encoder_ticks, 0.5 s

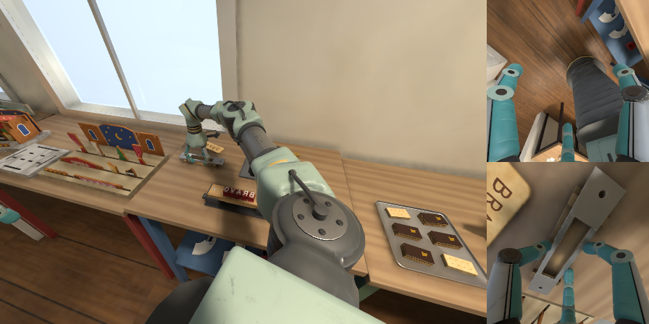R joints 89 53 -108 44 -105 92 38, 550 -572 26, 0 0 -100, -24 97 0, 54, tips 0 -37 147, 28 19 146, -29 19 146. L joints 119 16 -90 91 -104 121 -55, 452 29 318, 0 0 -100, 0 -100 0, 142, tips 0 82 147, 71 -41 147, -71 -41 147. Torso joints 349. Base. Head -62 39. Camera 66 -78 554, 36 -68 -64, -89 -47 0
3065,2649,822,2545,858,3095,2482,54,0,-37,147,28,19,146,-29,19,146,3398,2234,1028,3079,867,3424,1421,142,0,82,147,71,-41,147,-71,-41,147,349,0,0,2048,1339,2495

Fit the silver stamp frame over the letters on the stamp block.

3155,2710,797,2682,811,3150,2533,36,0,-22,143,20,8,143,-21,8,143,3398,2235,1029,3081,867,3424,1422,142,0,82,147,71,-41,147,-71,-41,147,349,0,0,2048,1340,2495
